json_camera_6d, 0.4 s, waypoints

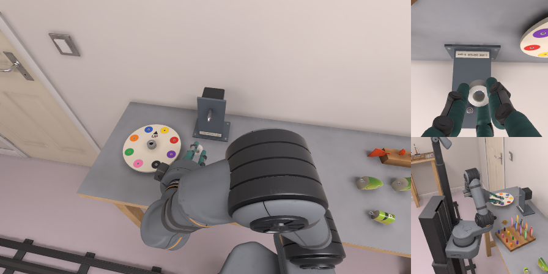R -27 45 635, 15 -39 91, -77 53 35, 27. Base. Camera 668, 0 -61 -79
{"arm": {"position": [-0.027, 0.045, 0.635], "rotation": [0.622, 0.752, 0.219, -0.769, 0.533, 0.353], "gripper": 0.027}, "base": [0.000, 0.000, 0.000]}

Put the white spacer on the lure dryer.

{"arm": {"position": [-0.003, -0.009, 0.646], "rotation": [0.801, 0.486, 0.351, -0.575, 0.460, 0.677], "gripper": 0.000}, "base": [0.000, 0.000, 0.000]}
